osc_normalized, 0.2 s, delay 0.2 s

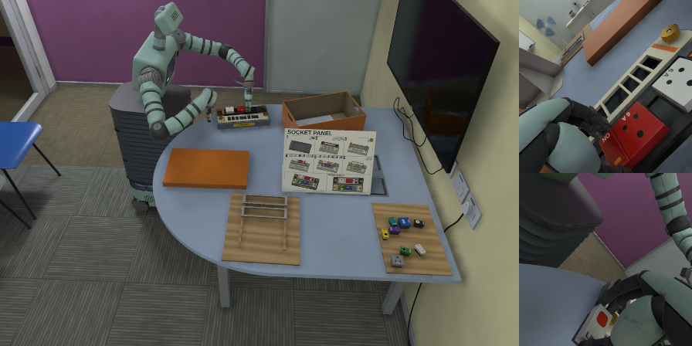R 379 -221 133, 0 0 -100, -17 99 0, 38, tips 14 13 104, 21 63 105, 6 63 105. L 559 -13 59, -1 -2 -100, -27 96 -1, 39, tips 14 -13 104, 20 -65 105, 5 -64 106. Base. Camera 831 -1999 1419, -7 73 -68, 99 11 2

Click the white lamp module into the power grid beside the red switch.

[0.105, 0.115, -0.012, 0.002, 0.009, 0.021, 0.44, 0.000, 0.000, 0.000, 0.000, 0.000, 0.000, 0.000, 0.000, 0.000, -0.013, 0.027, 0.146, 0.001, 0.000, -0.006, -0.15, 0.000, 0.027, 0.001, 0.001, -0.028, 0.001, 0.000, -0.029, 0.003, 0.000, 0.000, 0.000]
